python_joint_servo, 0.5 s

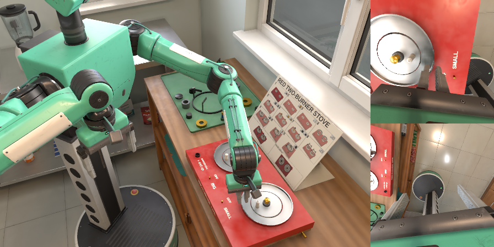R joints 117 65 -88 123 -65 106 -100, 422 -302 482, -1 1 -100, -30 -95 0, 110. L joints 73 8 -88 65 73 -82 4, 674 -10 116, 3 2 -100, -81 -58 -4, 14. Torso joints 757. Base. Camera 876 -677 1055, -40 65 -65, 87 49 -6
right.servo_j([2.049, 1.137, -1.531, 2.154, -1.126, 1.844, -1.752])
right.gripper.move(0.110)
left.servo_j([1.275, 0.142, -1.543, 1.139, 1.268, -1.436, 0.063])
left.gripper.move(0.014)
torso.move(0.757)
base.move(0.000, 0.000, 0.000)

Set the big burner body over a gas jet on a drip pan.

left.servo_j([1.317, 0.386, -1.497, 1.453, 1.335, -1.520, 0.111])
left.gripper.move(0.076)
